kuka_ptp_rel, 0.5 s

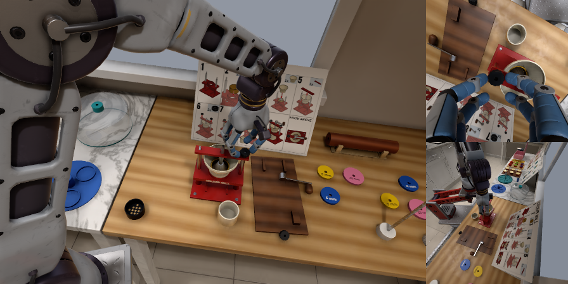R joints 63 18 105 0 57 -159, 534 -451 191, 0 0 -100, -11 99 0, 27, tips 18 -22 147, 18 21 147, -18 21 146, -18 -21 146. Torso joints 345. Base. Camera 126 -239 708, 63 -20 -75, -23 -97 7

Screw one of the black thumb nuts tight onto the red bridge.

PTP_REL {A1 1.43, A2 1.29, A3 -1.98, A4 -0.12, A5 0.78, A6 54.68}
GRIP(5.1)
SET_thumb({thumb_x 0.2, thumb_y 26.5, thumb_z -14.1})
SET_index({index_x 0.0, index_y -36.3, index_z -21.6})
SET_middle({middle_x 0.0, middle_y -36.5, middle_z -20.7})
SET_ring({ring_x 0.0, ring_y 36.6, ring_z -21.2})
